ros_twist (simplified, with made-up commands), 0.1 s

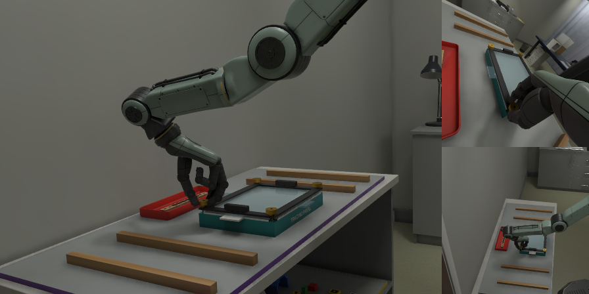R 585 -218 80, 0 0 -100, -92 -40 0, 16, tips 19 39 148, 32 75 151, 8 75 150, -13 52 67. Base. Camera 274 880 370, 23 -96 -15, -97 -22 -6

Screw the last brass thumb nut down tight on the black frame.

twist: {linear: {x: 0.004, y: 0.000, z: 0.008}, angular: {x: 0.00, y: -0.01, z: 0.39}}
gripper: {position: 0.017}
thumb: {thumb_x: 0.000, thumb_y: 0.000, thumb_z: 0.000}
index: {index_x: 0.000, index_y: 0.000, index_z: 0.000}
middle: {middle_x: 0.000, middle_y: 0.000, middle_z: 0.000}
ring: {ring_x: 0.000, ring_y: 0.000, ring_z: 0.000}
cmd_vel: {linear: {x: 0.000, y: 0.000}, angular: {z: 0.00}}
